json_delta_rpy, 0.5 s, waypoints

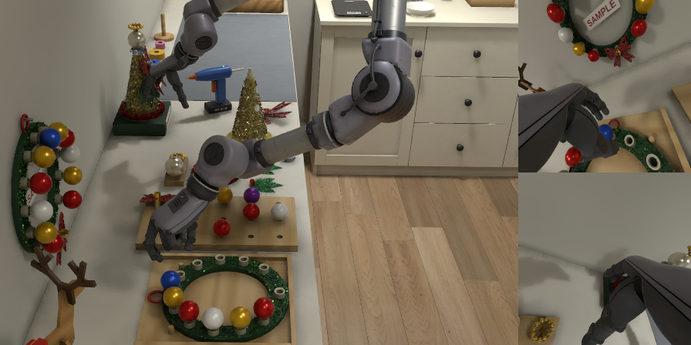R 615 95 164, 0 0 -100, 100 0 0, 96, tips 15 -12 123, 26 105 124, 5 106 125, -16 106 122, -40 102 103. L 321 591 103, 0 0 -100, -68 -74 0, 46, tips 15 -16 124, 23 -78 125, 5 -77 125, -12 -42 58, -28 -39 53. Base. Camera -259 1549 935, 33 -80 -51, -92 -39 1

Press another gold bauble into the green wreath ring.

{"right": {"position": {"x": 0.1, "y": -0.1, "z": 0.0}}, "left": {"position": {"x": 59.8, "y": -181.4, "z": -3.7}, "rotation": {"roll": -0.3, "pitch": 0.1, "yaw": -32.4}, "grip": 0.51, "thumb": {"thumb_x": 0.1, "thumb_y": 1.6, "thumb_z": 0.0}, "index": {"index_x": 0.5, "index_y": -1.1, "index_z": 0.0}, "middle": {"middle_x": 0.0, "middle_y": -1.3, "middle_z": -0.1}, "ring": {"ring_x": 0.1, "ring_y": 1.8, "ring_z": 7.6}, "little": {"little_x": 0.3, "little_y": 2.1, "little_z": 6.0}}}
